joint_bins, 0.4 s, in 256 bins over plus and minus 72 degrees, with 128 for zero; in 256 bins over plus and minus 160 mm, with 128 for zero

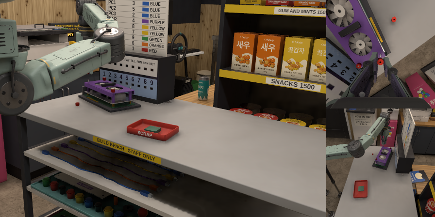R joints 1 103 -77 71 98 -106 -163, 709 350 125, 0 0 -100, -83 55 0, 13. Torso joints 619. Base. Camera -123 -876 400, 69 66 -29, 70 -72 4

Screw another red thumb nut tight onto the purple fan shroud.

129 125 127 131 126 130 125 17 128 128 128 128
